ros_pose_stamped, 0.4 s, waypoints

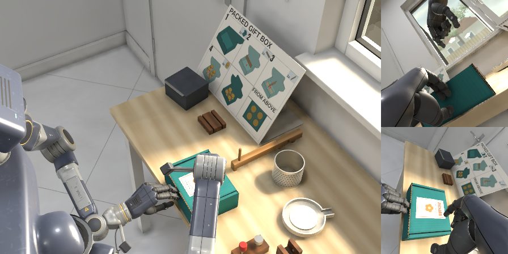R 490 -81 980, 0 0 -100, 55 83 0, 39, tips 15 9 124, 15 84 126, 6 43 74, -10 40 66, -22 39 59. L 433 9 832, 86 -3 -50, -50 2 -86, 17, tips 15 -30 124, 23 -62 125, 7 -62 125, -10 -40 66, -22 -39 59. Base. Camera 58 -786 2104, 33 59 -74, 87 -50 -1
right_pose: {position: {x: 0.4900, y: -0.0813, z: 0.9796}, orientation: {x: -0.289, y: -0.957, z: -0.002, w: 0.000}}
right_gripper: {position: 0.0394}
right_thumb: {thumb_x: 0.0154, thumb_y: 0.0094, thumb_z: 0.1241}
right_index: {index_x: 0.0153, index_y: 0.0840, index_z: 0.1256}
right_middle: {middle_x: 0.0061, middle_y: 0.0434, middle_z: 0.0744}
right_ring: {ring_x: -0.0098, ring_y: 0.0398, ring_z: 0.0662}
right_little: {little_x: -0.0215, little_y: 0.0392, little_z: 0.0592}
left_pose: {position: {x: 0.4333, y: 0.0086, z: 0.8320}, orientation: {x: -0.603, y: 0.622, z: -0.358, w: 0.347}}
left_gripper: {position: 0.0168}
left_thumb: {thumb_x: 0.0150, thumb_y: -0.0302, thumb_z: 0.1243}
left_index: {index_x: 0.0233, index_y: -0.0616, index_z: 0.1250}
left_middle: {middle_x: 0.0066, middle_y: -0.0623, middle_z: 0.1254}
left_ring: {ring_x: -0.0098, ring_y: -0.0402, ring_z: 0.0658}
left_little: {little_x: -0.0216, little_y: -0.0393, little_z: 0.0594}
base: {forward: 0.0000, left: 0.0000, turn_left: 0.000}

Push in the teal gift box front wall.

right_pose: {position: {x: 0.4904, y: -0.0812, z: 0.9793}, orientation: {x: -0.289, y: -0.957, z: -0.002, w: 0.000}}
right_thumb: {thumb_x: 0.0155, thumb_y: 0.0094, thumb_z: 0.1238}
right_index: {index_x: 0.0153, index_y: 0.0840, index_z: 0.1249}
right_middle: {middle_x: 0.0061, middle_y: 0.0434, middle_z: 0.0745}
right_little: {little_x: -0.0210, little_y: 0.0392, little_z: 0.0589}
left_pose: {position: {x: 0.4572, y: 0.0059, z: 0.8312}, orientation: {x: -0.604, y: 0.623, z: -0.358, w: 0.347}}
left_gripper: {position: 0.0189}
left_thumb: {thumb_x: 0.0151, thumb_y: -0.0302, thumb_z: 0.1247}
left_index: {index_x: 0.0242, index_y: -0.0648, index_z: 0.1258}
left_middle: {middle_x: 0.0066, middle_y: -0.0643, middle_z: 0.1253}
left_ring: {ring_x: -0.0107, ring_y: -0.0403, ring_z: 0.0662}
left_little: {little_x: -0.0214, little_y: -0.0393, little_z: 0.0594}
